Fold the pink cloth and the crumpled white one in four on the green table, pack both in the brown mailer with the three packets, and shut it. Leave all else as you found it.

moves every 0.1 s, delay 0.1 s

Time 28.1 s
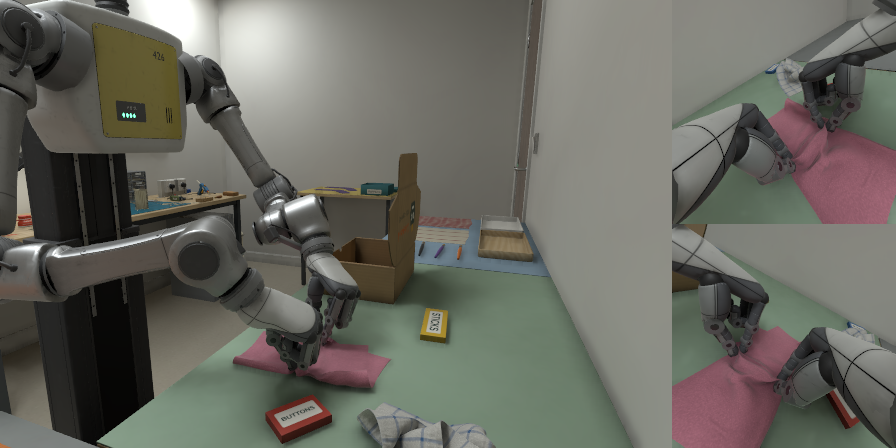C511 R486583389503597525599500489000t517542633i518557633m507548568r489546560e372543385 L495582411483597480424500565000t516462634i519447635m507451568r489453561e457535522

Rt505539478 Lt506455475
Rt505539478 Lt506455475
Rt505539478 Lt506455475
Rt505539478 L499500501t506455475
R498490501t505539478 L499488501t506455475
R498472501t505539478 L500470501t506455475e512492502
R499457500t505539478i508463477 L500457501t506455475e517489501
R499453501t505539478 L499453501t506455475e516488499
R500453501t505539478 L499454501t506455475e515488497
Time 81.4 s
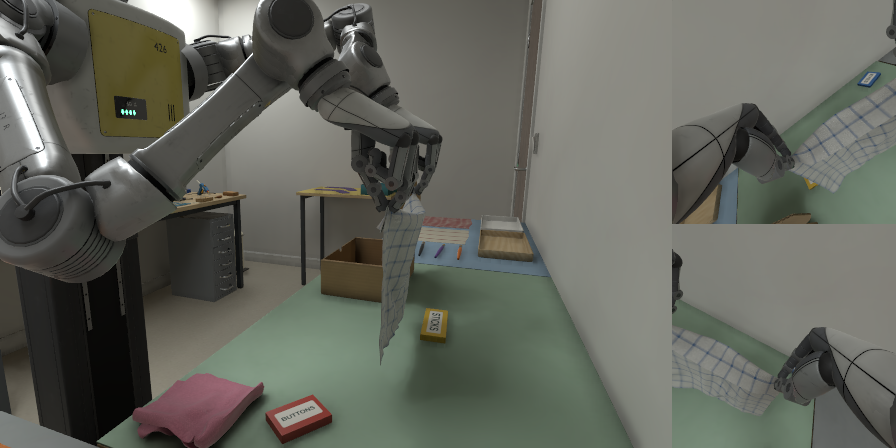C511 R517518376507598518594499465000t518546632i518561634m507548568r489547560e422524359 L535518427502600506406500534000t517457633i518442634m507451567r489454560e508428515

Rt505537478 Lt505460477
Rt505537478 Lt505460477
Rt505537478 Lt505460477
R497502500t505537478 L497502501t505460477
R494512500t505537478 L494512500t505460477
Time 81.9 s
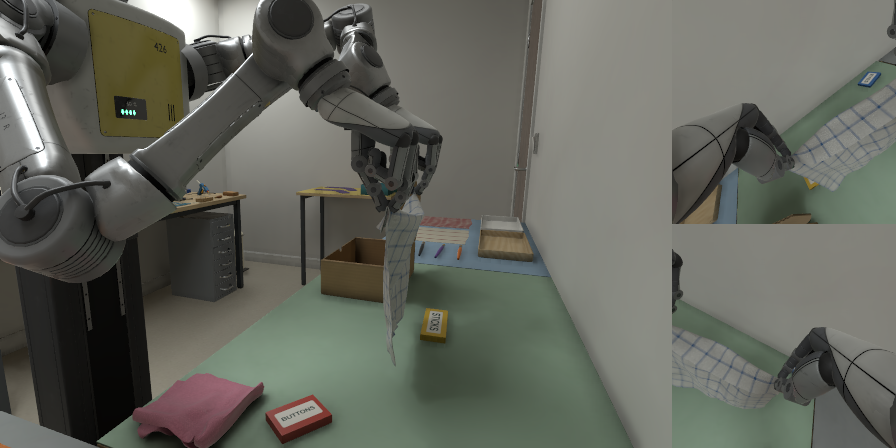C511 R516518376507598518594499465000t518546632i518561634m507548568r489547560e422524359 L535518427502600506406500534000t517457633i518442634m507451567r489454560e508428515

R489520500t505537478 L489520500t505460477
R483523502t505537478 L483523502t505460477
R477522505t505537478 L477522505t505460477e503516497
R470518509t505537478 L470519509t505460477e502513498
R466517512t505537478 L466518512t505460477e502514501
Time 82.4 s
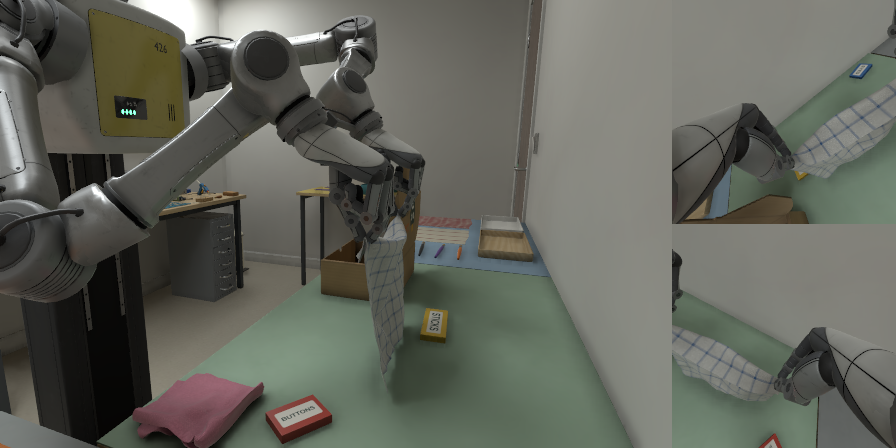C511 R508529378507598518594499465000t518546632i518561634m507548568r489547560e412530360 L527529429503600506406500534000t517457633i518442634m507451567r489454560e510435513

R468522513t505537478 L467522513499500500500t505460477e502521501
R471528513t505537478 L471528513499500501500t505460477e503524503
R474533512t505537478 L474533513499500501500t505460477e503529503
R475535512500500501500t505537478e481506506 L475534513498500501500t505460477e501532503
R475534513t505537478e467512509 L474534512498500501500t505460477e500533504
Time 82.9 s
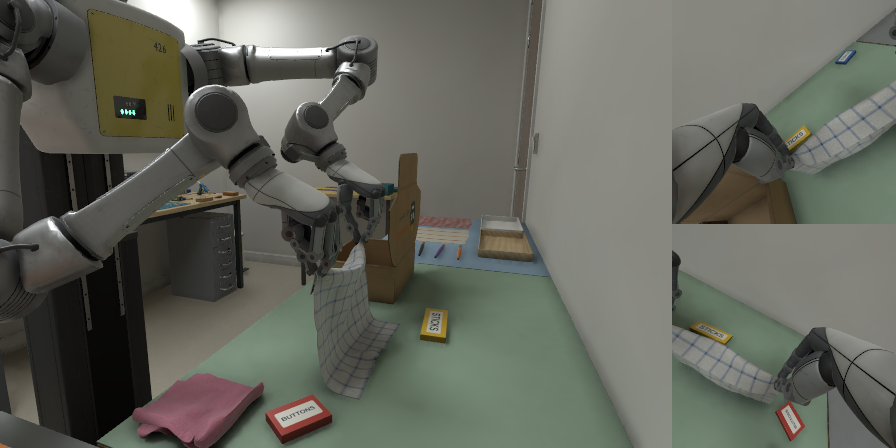C511 R492544384507598518594499465000t518546632i518561634m507548568r489547560e393540364 L510544435502600504406501534000t517457633i518442634m507451567r489454560e511447514

R473533512499499501500t505537478 L474534512498500501500t505460477e499535504
R472532512497499501500t505537478 L473532513497500501500t505460477e497535504
R472533513496500501500t505537478 L472533513497500501500t505460477e497533505
R472532513497500501500t505537478 L472532512497500501500t505460477
R473532512497500502500t505537478 L473532512497500501500t505460477
